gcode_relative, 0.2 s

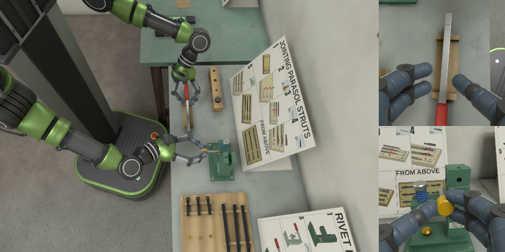R 457 -104 158, 96 26 -14, 27 -96 6, 8, tips 0 -12 144, 12 13 146, -12 13 146. L 347 111 74, 30 -47 -83, -93 -33 -15, 22, tips 0 20 146, 12 -19 146, -12 -19 146. Base. Camera 469 -384 927, -9 41 -91, 96 29 4

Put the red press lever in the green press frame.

T1 G91 G1 X3.4 Y-13.2 Z-0.1 A0.6 B-3.4 C0.7 S0.0
T2 G91 G1 X0.4 Y0.4 Z-0.2 A0.0 B0.0 C0.0 S21.3
